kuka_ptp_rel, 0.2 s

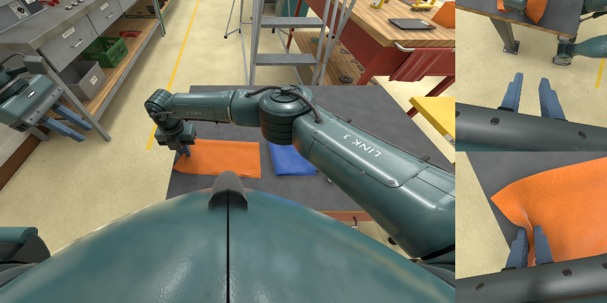R joints 78 -21 -104 48 -93 80 72, 442 149 813, -1 -9 -100, -4 -100 9, 11. L joints 108 85 -105 107 -65 83 -69, 383 358 990, 0 -42 -91, -100 -1 0, 26. Torso joints 381. Base. Head 0 54. Camera 101 0 1299, 58 0 -81, 0 -100 0

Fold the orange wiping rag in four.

R: PTP_REL {A1 0.22, A2 0.22, A3 -0.08, A4 0.56, A5 -0.02, A6 0.31, A7 0.70}
R: GRIP(6.6)
L: PTP_REL {A1 0.00, A2 0.06, A3 0.00, A4 0.00, A5 0.01, A6 0.01, A7 -0.05}
